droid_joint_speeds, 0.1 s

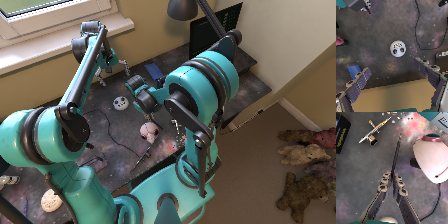R joints -9 16 145 -2 100 -9, 373 -132 67, -16 -5 -99, -30 95 0, 7. L joints -24 33 103 0 90 24, 590 -69 210, 0 0 -100, 0 100 0, 116. Torso joints 50. Camera 29 -35 787, 40 -25 -88, -53 -85 0

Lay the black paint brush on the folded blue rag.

[0.06, 0.00, -0.12, -0.02, -0.03, 0.03, 1.00, 0.00, 0.00, 0.00, 0.00, 0.00, 0.00, 0.00, 0.000]
